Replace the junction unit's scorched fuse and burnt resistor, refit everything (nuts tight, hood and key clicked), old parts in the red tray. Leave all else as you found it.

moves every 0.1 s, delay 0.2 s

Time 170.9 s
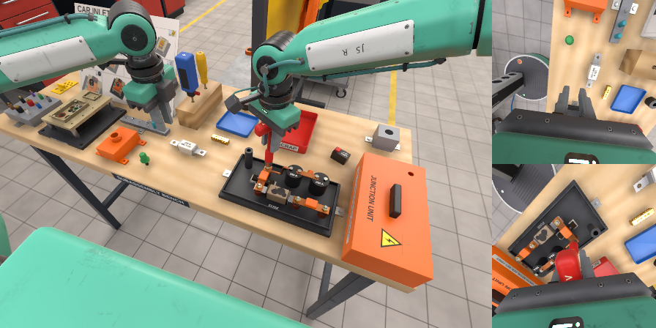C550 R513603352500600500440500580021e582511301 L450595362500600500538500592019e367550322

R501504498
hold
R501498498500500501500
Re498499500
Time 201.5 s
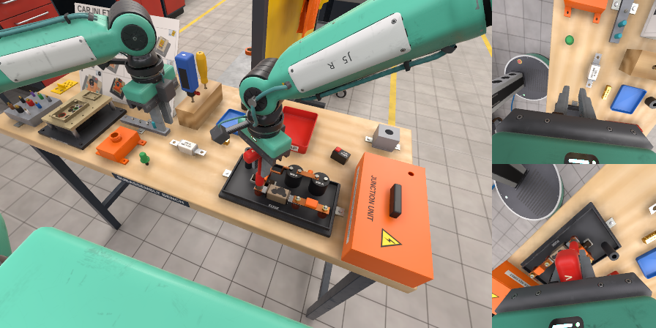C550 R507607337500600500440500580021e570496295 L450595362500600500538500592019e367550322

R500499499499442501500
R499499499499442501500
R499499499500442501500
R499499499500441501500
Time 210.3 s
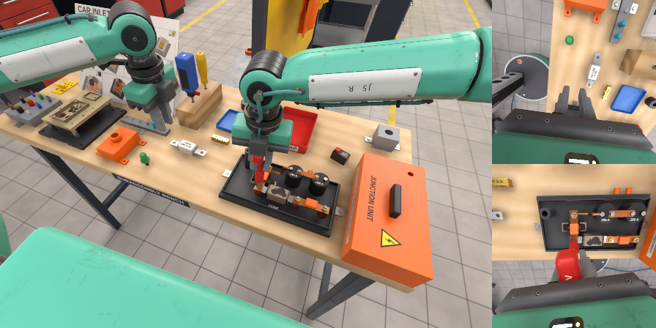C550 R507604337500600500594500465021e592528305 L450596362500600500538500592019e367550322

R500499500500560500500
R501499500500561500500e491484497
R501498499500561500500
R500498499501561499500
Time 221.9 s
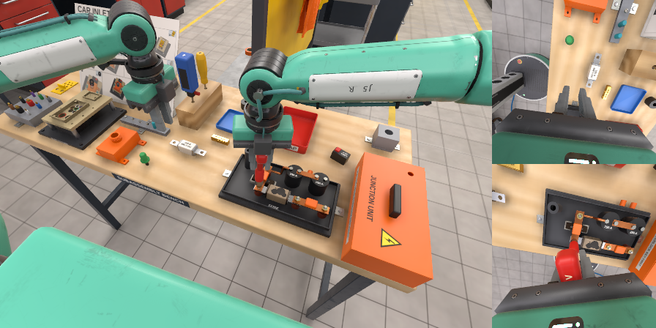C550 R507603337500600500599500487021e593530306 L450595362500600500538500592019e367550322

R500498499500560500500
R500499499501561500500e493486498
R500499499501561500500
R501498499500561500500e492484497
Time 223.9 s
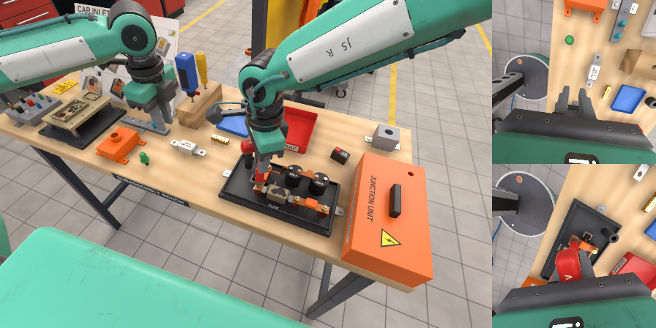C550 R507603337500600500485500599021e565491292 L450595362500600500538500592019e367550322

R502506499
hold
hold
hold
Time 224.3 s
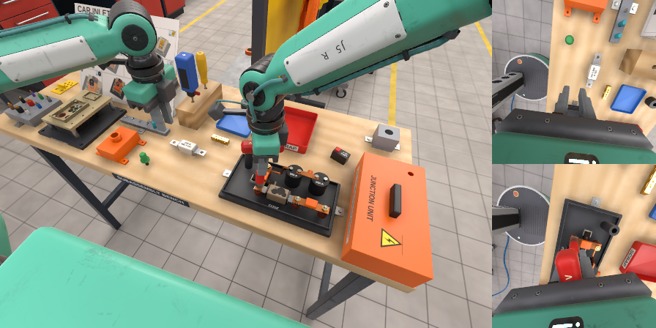C550 R507606337500600500497500600021e563491292 L450595362500600500538500592019e367550322

hold
R500499499500476501500
R500499500500452501500
R500499500500441501500
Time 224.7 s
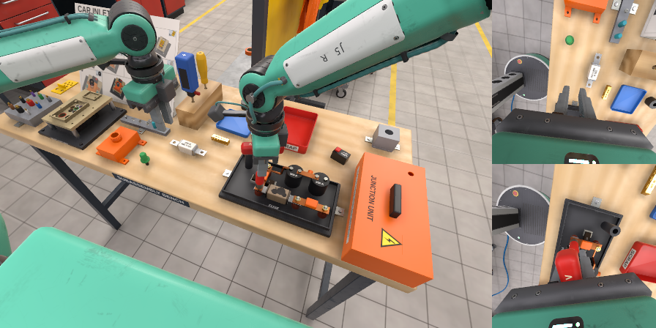C550 R507606337500600500497500600021e563491292 L450595362500600500538500592019e367550322

R500499499500441501500
R499499499500441501500
R499499499500441501500
R499499499500440501500
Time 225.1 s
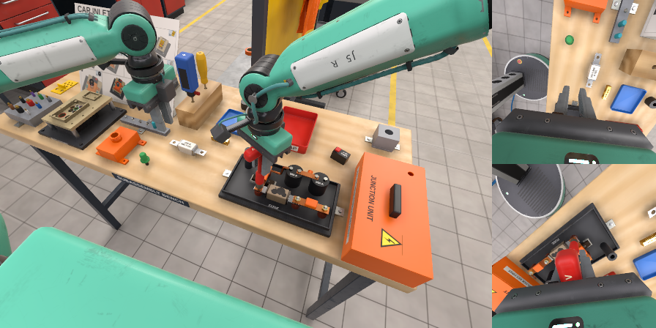C550 R507606337500600500428500569021e573499297 L450595362500600500538500592019e367550322

R499499498500440501500e515522509
R499499498499441501500
R499499498499441501500
R499499498500441501500
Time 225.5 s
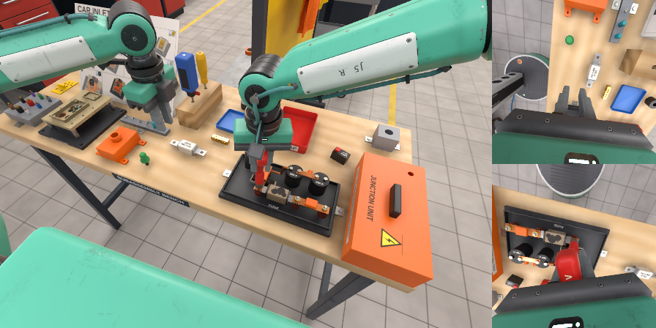C550 R507606337500600500401500489021e581508300 L450595362500600500538500592019e366550322

R499499498500440501500e511520506
R499499498500440501500
R500499498499441501500
R500499498499441501500e508518504
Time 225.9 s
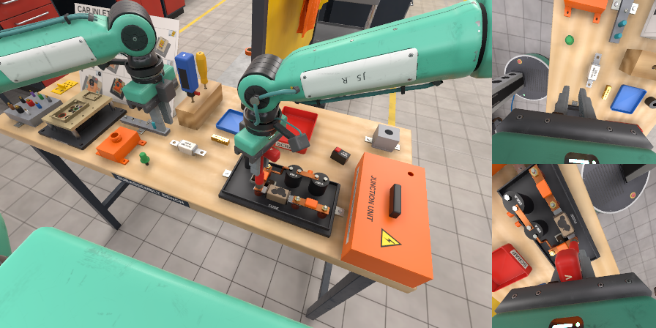C550 R506606337501600500444501417021e586517303 L450595362500600500538500592019e366550322

R500499498499440501500
R500499497500440501500
R500499497500441501500
R501499498500441501500e506514502
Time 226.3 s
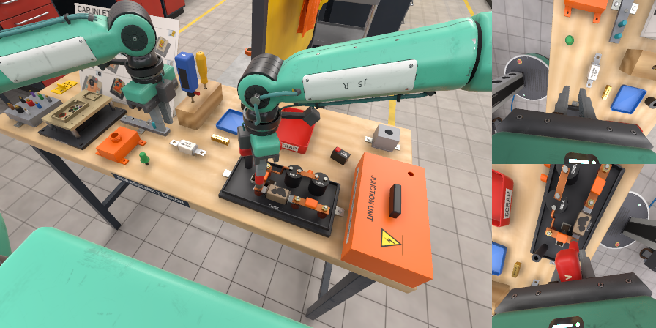C550 R506605337501600499527499404021e589523305 L450595362500600500538500592019e366550322

R501499498499440501500
R501499499499440501500
R501499499500441501500e504512502
R501499499500441501500
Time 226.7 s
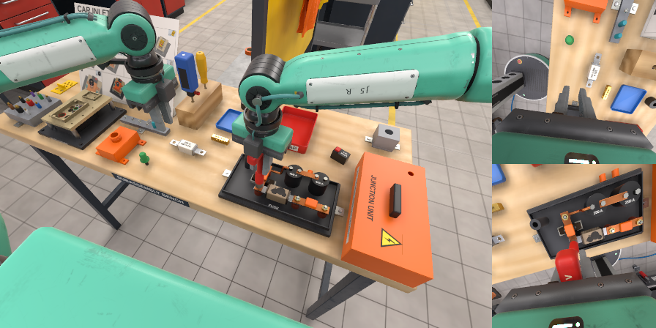C550 R507605336500600500591500459021e592529306 L450595362500600500538500592019e366550322

R500498499500444501500
R500498499500464500500
hold
hold
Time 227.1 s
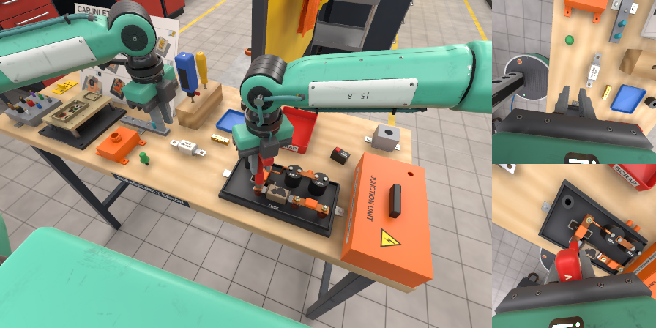C550 R507606337500600500591500541021e593534306 L450595362500600500538500592019e366550322

hold
R500493499
R501488499500501501500
R502484498500507501500
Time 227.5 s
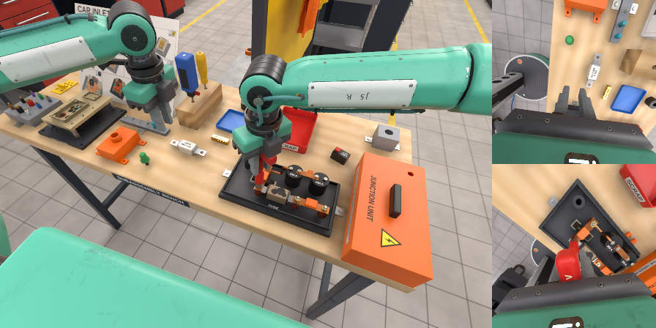C550 R507605337501600500586500552021e593535306 L450595362500600500538500592019e366550322

R504483497500517500500
R507487496500534500500e503485495
R509492495500549500500e504484494
R511495495500556500500e506485493
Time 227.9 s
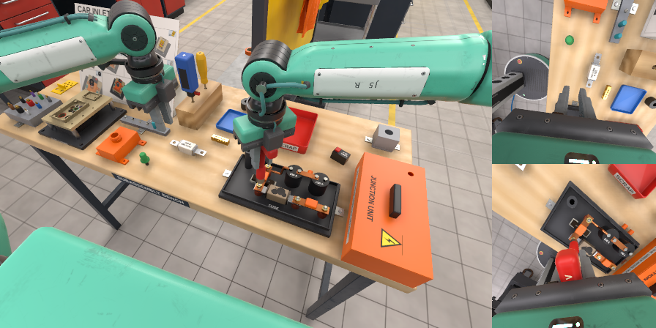C550 R508599336500600500593500536021e594532305 L450595362500600500538500592019e366550322

R511496494500557500500e505486493
R511497494500558500500e505486493
R511497495500558500500e504486493
R511496495500558500500e503485493
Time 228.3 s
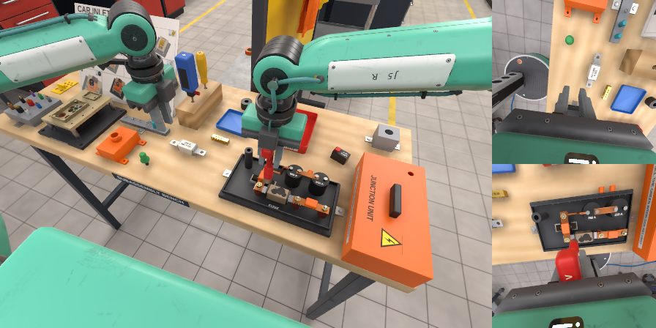C550 R512598334500600500590500457021e597524302 L450595362500600500538500592019e366550322

R511496494500558500500e503484492
R511496494500558500500e502483491
R511497494500558499500e501482491
R510497495500558499500e499481491
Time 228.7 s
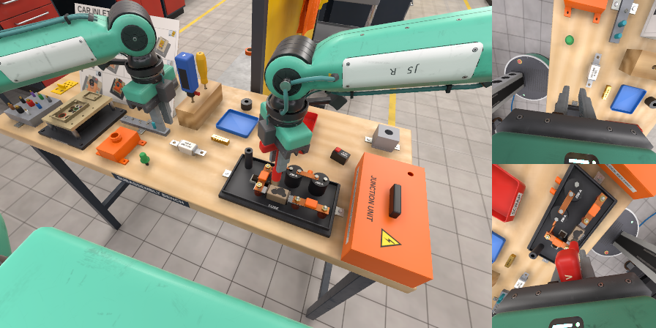C550 R516597333500600500527500404021e599517299 L450595362500600500538500592019e366550322

R510496495500558500500e499481490
R511496495501558500500e499480489
R511496494501558499500e497479489
R511496494500558500500e495479489
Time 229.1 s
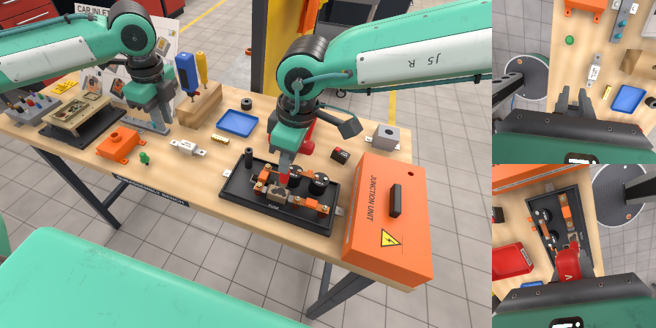C550 R520596331499600499445499416021e599509294 L450595362500600500538500592019e366550322

R511497494500558500500e494479488
R511497495500558500500e492478488
R511497495500557499500e489477487
R511496495500557499500e487477487
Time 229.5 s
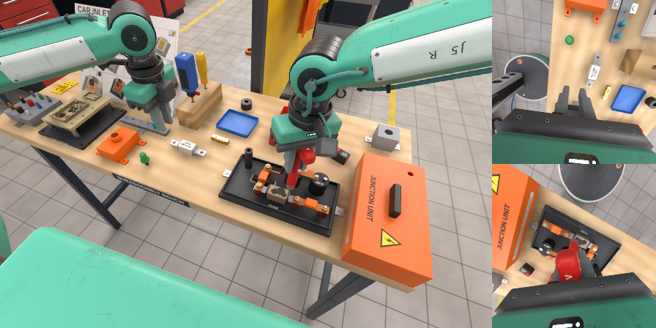C550 R525595329499600500401499486021e598499289 L450595362500600500538500592019e366550322

R510496494500556499500e486478486
R509496495500547500500e487481488
R507497496500535500500e489487492
R504498498500520500500
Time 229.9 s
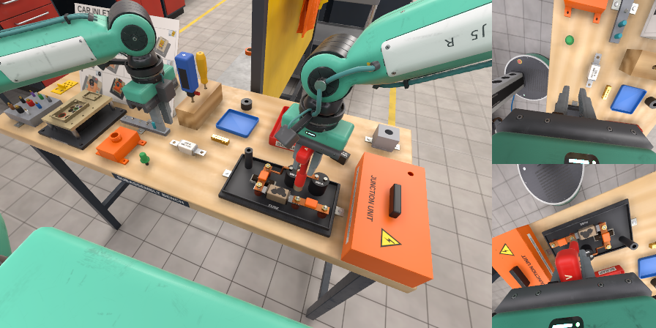C550 R529594328500600500422500563021e592489283 L450595362500600500538500592019e366550322

hold
hold
hold
R501505498
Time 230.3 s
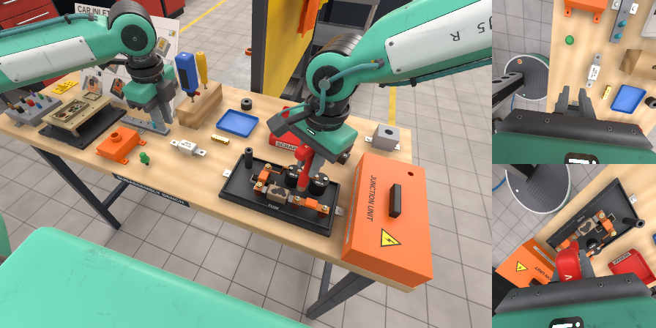C550 R530594328499600500440500580021e590485280 L450595362500600500538500592019e367550322

R501512498
R501517498
R501519499
R501517498
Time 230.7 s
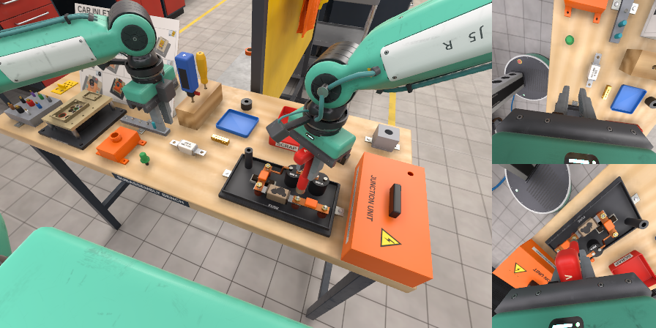C550 R530597328499600500440500580021e589486281 L450595362500600500538500592019e366550322

R501514498
R501511498
R501508499
R500504499
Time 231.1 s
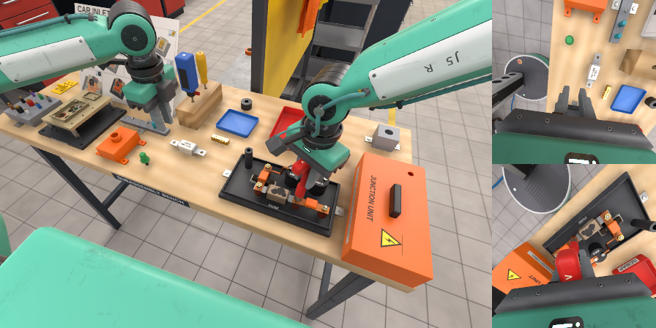C550 R530605327500600500439500580021e587489285 L450595362500600500538500592019e367550322

hold
hold
hold
R501498499
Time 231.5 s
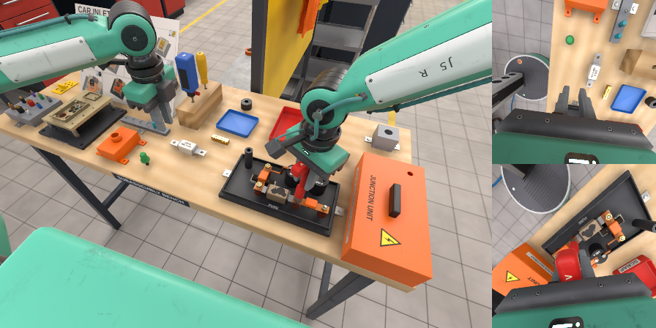C550 R530606328500600500440500580021e587490286 L450595362500600500538500592019e367550322

R501494500
R501495500
R500498499
R500503498
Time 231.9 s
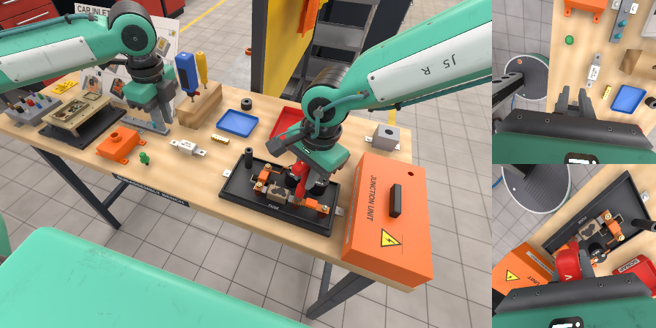C550 R530605328499600500439500580021e587489285 L450595362500600500538500592019e367550322

R501505498
hold
hold
R500499499
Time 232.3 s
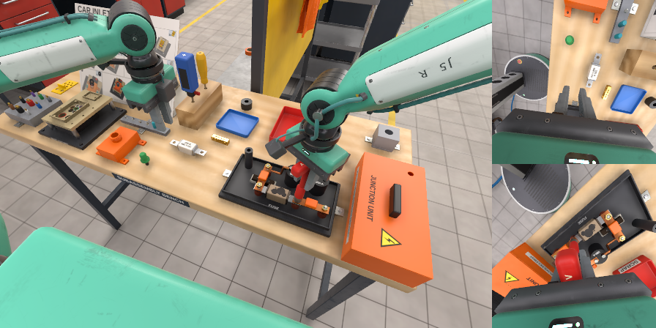C550 R530607328499600500439500580021e587490286 L450595362500600500538500592019e367550322

hold
R500499499500496500500
R500499499500477500500
R500499499501455500500
R500499499500444501500
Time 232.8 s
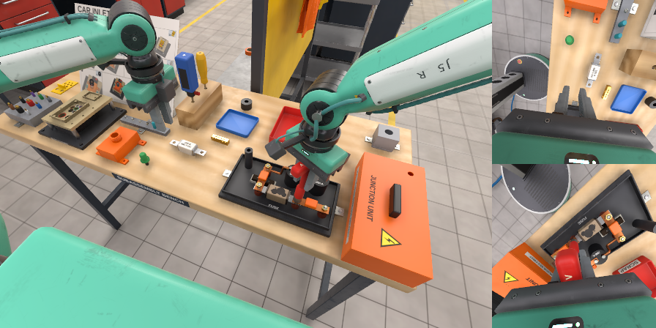C550 R530607328500600500438500578021e587490286 L450595362500600500538500592019e367550322

R500499499500442501500
R500499499500443501500
R499499499500442501500e518522506
R499499498500442501500
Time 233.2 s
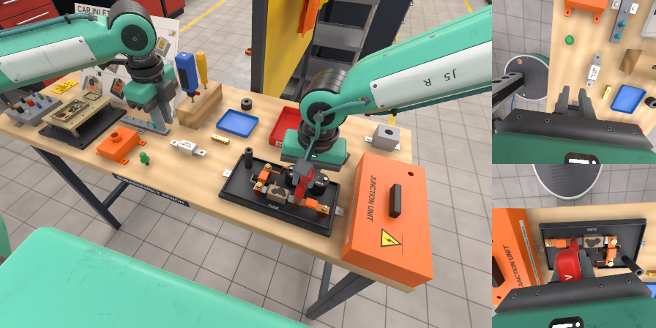C550 R530607328500600500401500516021e596498289 L450595362500600500538500592019e366550322

R499499498500442501500
R499499498500442501500e514521506
R499499498500443501500
R499499498500443501500
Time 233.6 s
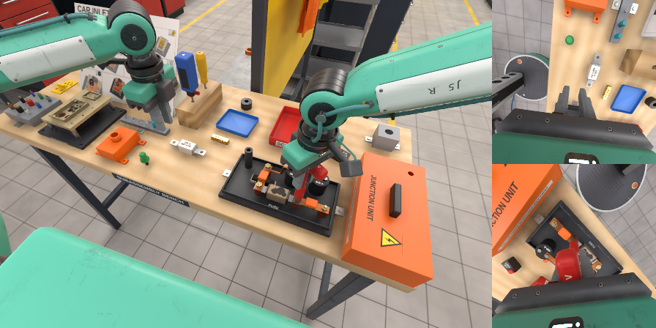C550 R529606328500600500422501437021e603507291 L450595362500600500538500592019e366550322

R500499498500442501500e510518503
R500499498499442501500
R500499498500442501500
R500499498500442501500e508515502
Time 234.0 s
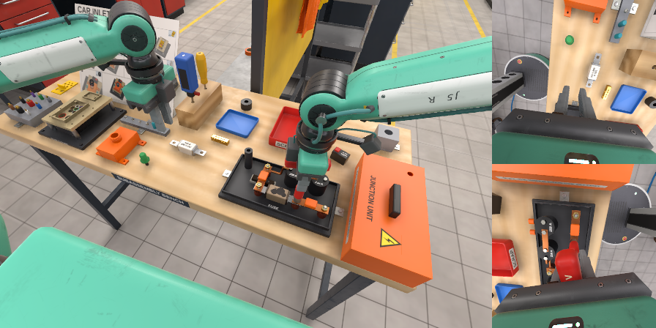C550 R529607327500600500496500400021e607514293 L450596362500600500538500592019e366550322

R501499498500442501500
R501499498500442500500
R501499498501442500500e506514502
R501499498500442501500
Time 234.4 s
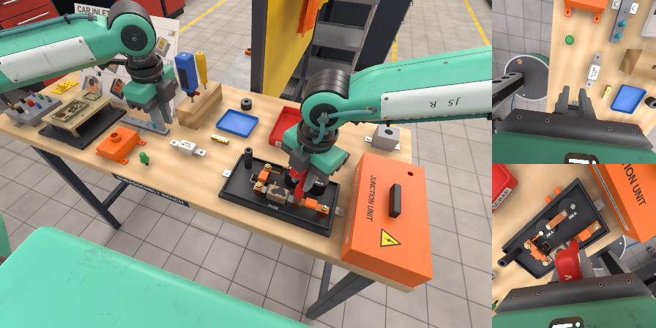C550 R529606327500600500572500431021e610521293 L450595362500600500538500592019e366550322

R501499499500442501500e505512501
R501499499500442501500
R501498499501446500500
R500494499501466500500
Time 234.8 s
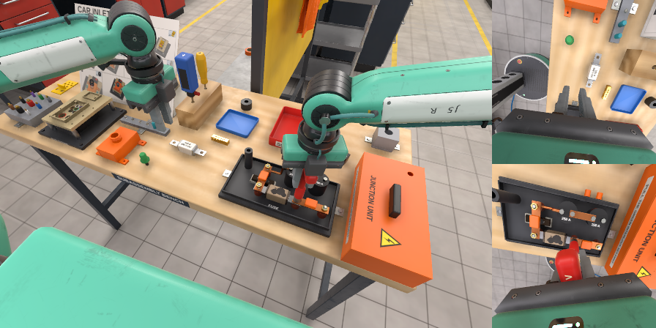C550 R530606327500600500600500508021e613526294 L450595362500600500538500592019e366550322

R500489499500491500500
R500491499500522501500e498490498
R500496498500547500500e496487498
R500498498500559500500e494487499
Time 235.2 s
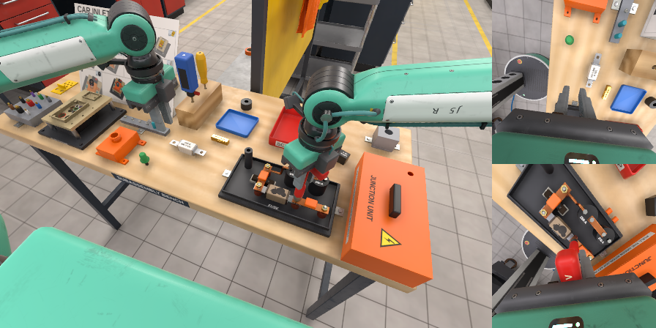C550 R530604327500600500586500552021e614527293 L450595362500600500538500592019e366550322

R499499499500561500500
R500498499500561500500e494487499
R500499499500560500500
R500498499500560500500e493485498
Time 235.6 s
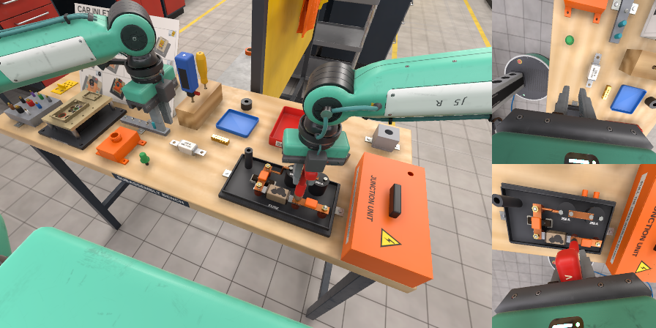C550 R530604327500600500598500481021e612523293 L450595362500600500538500592019e366550322

R500499499501561500500
R500498500501561500500e491485498
R501499500500561500500
R501498500500561500500e489483497
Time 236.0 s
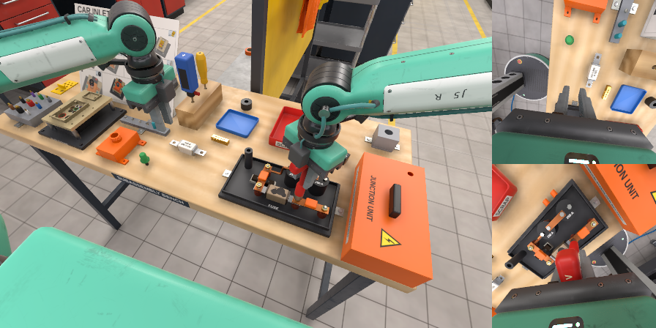C550 R529604327500600500547500412021e609516292 L450596362500600500538500592019e366550322

R501499499500560500500
R501498499500560500500e487481496
R501499499500561500500
R501498499501561500500
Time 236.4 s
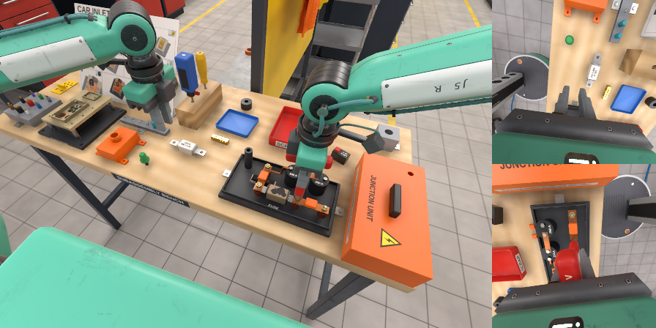C550 R529604328500600500462500408021e605509291 L450595362500600500538500592019e366550322

R502499499501561500500e482479495
R502499499500561500500
R502498499500561500500
R502498498500560500500e476478493
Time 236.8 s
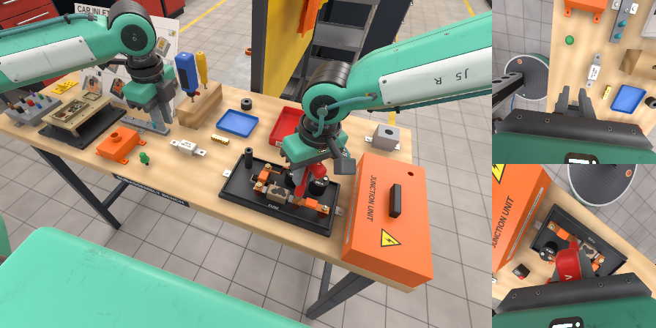C550 R529604328499600501404499472021e599500288 L450595362500600500538500592019e366550322

R502498498500560500500
R501499498500561500500
R501499497500561500500
R502498497499561499500
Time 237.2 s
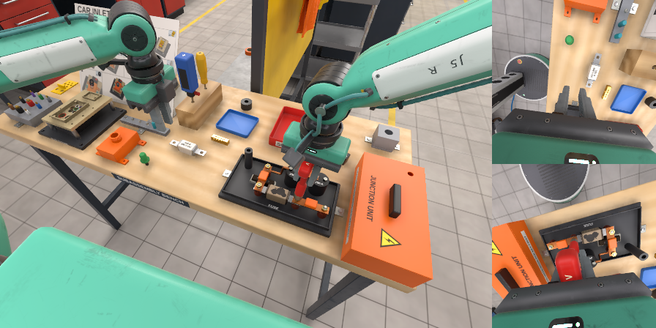C550 R530604328499600501418499557021e589490285 L450596362500600500538500592019e366550322

R502498498499556500500
R501501499500536500500
R501504498
R501506498500502500500
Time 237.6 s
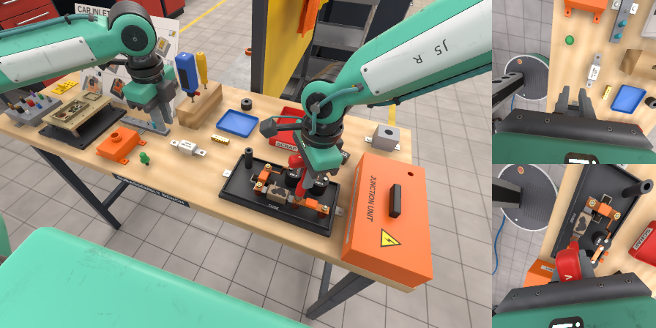C550 R530604328499600500490500600021e576482281 L450596362500600500538500592019e367550322

R501505499
R500503499
hold
hold
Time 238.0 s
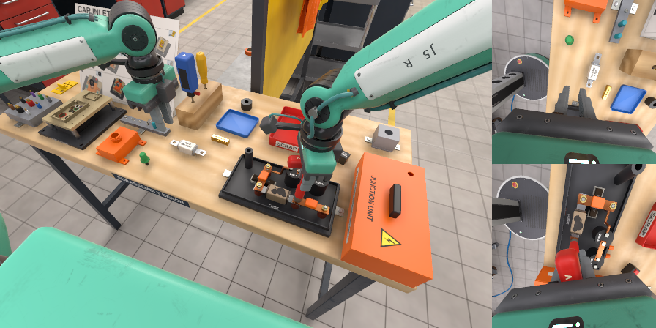C550 R530606327499600500503500600021e573482282 L450596362500600500538500592019e367550322

hold
R501499499500476500500
R501499499500451500500
R500499500500440501500
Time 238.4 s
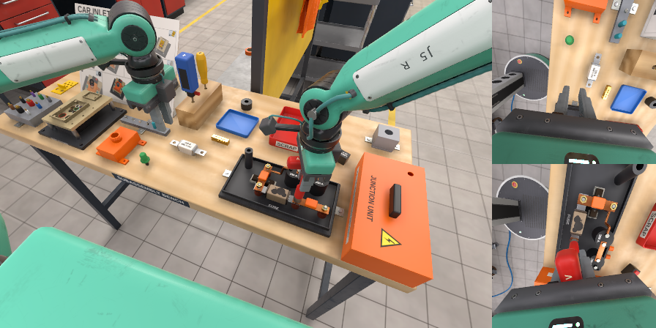C550 R530607327500600500502500600021e573482282 L450595362500600500538500592019e367550322

R500499500500439501500
R500499499500439501500
R499499499500439501500
R499499499500440501500
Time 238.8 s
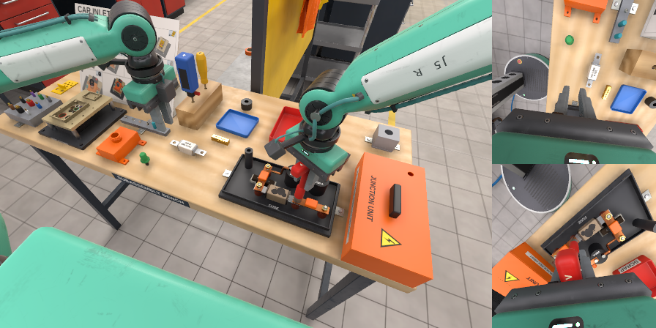C550 R530607328500600500431500572021e585489286 L450595362500600500538500592019e366550322

R499499499500440501500e523524508
R499499498500439501500
R499499498500439501500
R499499498499439501500e517523506
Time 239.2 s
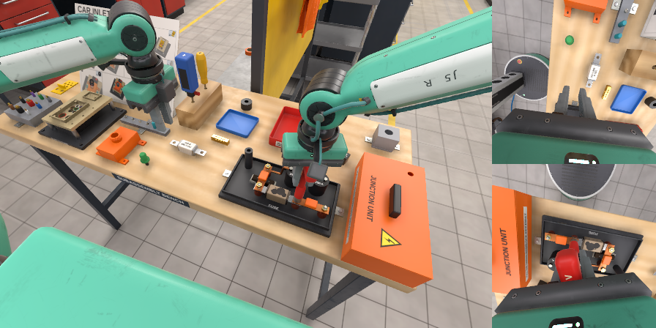C550 R530607328500600500400500492021e596499289 L450596362500600500538500592019e366550322

R500499498499440501500
R500499497500440501500
R500499497500439501500e512520504
R500499497500439500500
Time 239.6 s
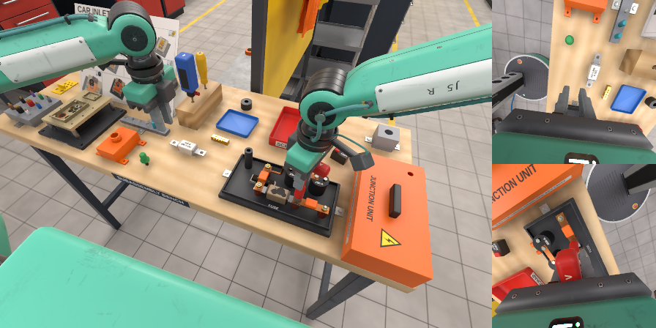C550 R529606328500600500444500417021e603508291 L450596362500600500538500592019e366550322

R500499498500439500500
R501499498500439500500e509518503
R501499498499439501500
R501499498500440500500e508515502
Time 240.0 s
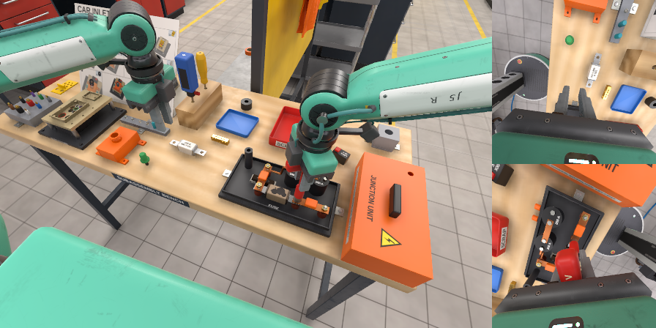C550 R529606327500600501529501404021e608516293 L450595362500600500538500592019e366550322

R501499498500439500500
R501499498500439500500e505513502
R501499499500439501500
R501499499500439501500e506512501
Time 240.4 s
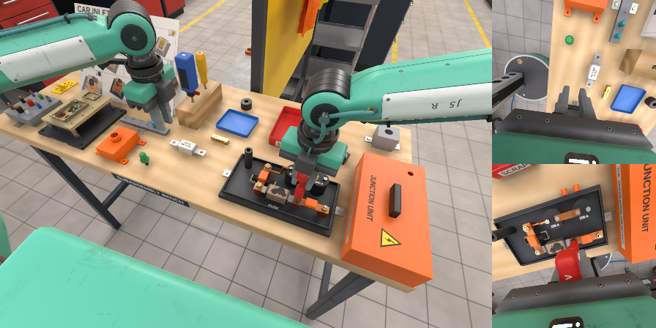C550 R529606327500600500593500462021e611522293 L450595362500600500538500592019e366550322

R501498499501443501500
R501493499501464500500
R500489499501491500500
R499490499500523500500
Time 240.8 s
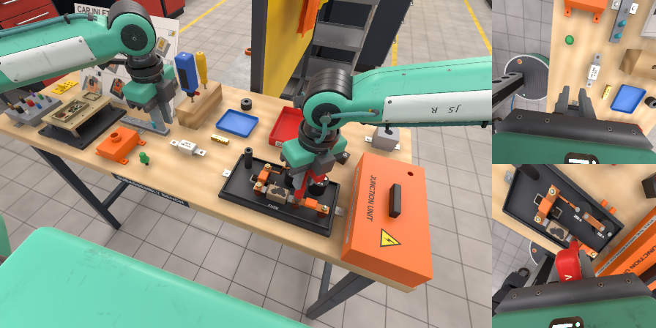C550 R530606327500600500589500546021e613527294 L450595362500600500538500592019e366550322

R500496498500547500500e496489499
R500499499500558500500e494486499
R500499499500560501500
R500499499500561501500e494487498
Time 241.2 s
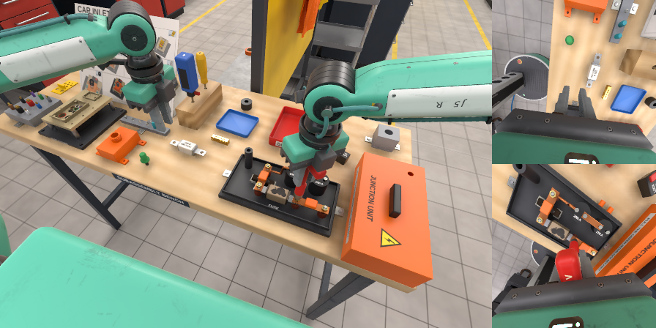C550 R530603327500600500597500525021e613524293 L450595362500600500538500592019e366550322

R500498499500561500500
R500498499500561500500
R500499499500560500500e491485498
R500499499500560500500
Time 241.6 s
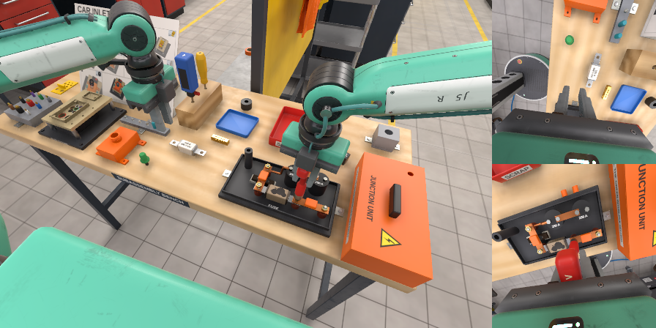C550 R529603327500600500581500441021e610518292 L450595362500600500538500592019e366550322

R500498500500561500500
R501498500500561500500e488482497
R501499500500561500500
R501499499500561500500
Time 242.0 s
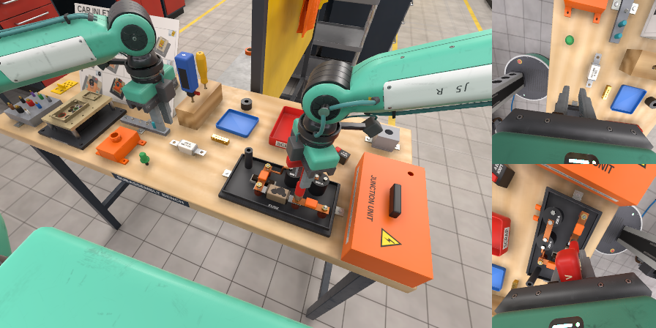C550 R529603327499600500505500400021e607512291 L450595362500600500538500592019e366550322

R501499499500561500500e485481496
R502498499500560499500
R502498499500560499500
R502499498500561500500e479479494
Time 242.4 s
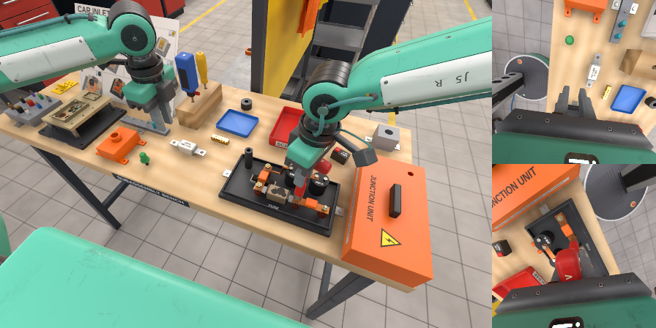C550 R529604328499600500425499433021e601503289 L450595362500600500538500592019e366550322

R502498498500561500500
R502498498500561499500
R502498498500561499500
R502498498500561500500
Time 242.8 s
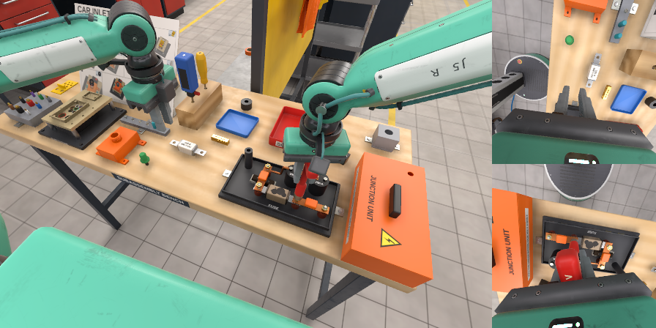C550 R530603328499600500401499516021e593493286 L450595362500600500538500592019e366550322

R501499498500560500500e466479491
R501499498500560499500
R501499498500556499500
R501500498500536500500
